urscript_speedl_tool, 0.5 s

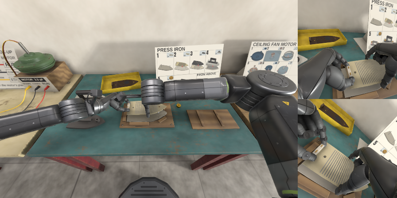R -7 403 323, 3 100 0, -7 0 100, 61, tips 16 -6 125, 15 95 126, 7 45 63, -10 43 56, -22 41 51. L -105 392 318, 73 69 7, 9 1 -100, 18, tips 16 -24 124, 16 -69 125, 6 -45 63, -10 -43 56, -22 -42 51. Base. Head 0 37. Camera 480, 0 73 68, 100 0 0

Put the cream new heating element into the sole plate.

speedl(in_tool([0.001, 0.000, 0.018, 0.00, 0.00, 0.00]), a=5) # right
rq_move(132) # right
set_thumb([0.000, 0.000, 0.000]) # right
set_index([0.000, 0.000, 0.000]) # right
set_middle([0.000, 0.000, 0.000]) # right
set_ring([0.000, 0.000, 0.000]) # right
set_little([0.000, 0.000, 0.000]) # right
speedl(in_tool([-0.012, 0.000, 0.012, 0.00, 0.00, 0.00]), a=5) # left
rq_move(249) # left
set_thumb([0.000, 0.000, 0.000]) # left
set_index([0.000, 0.000, 0.000]) # left
set_middle([0.000, 0.000, 0.000]) # left
set_ring([0.000, 0.000, 0.000]) # left
set_little([0.000, 0.000, 0.000]) # left
set_base([0.000, 0.000, 0.000])
set_head([0.00, 0.00])
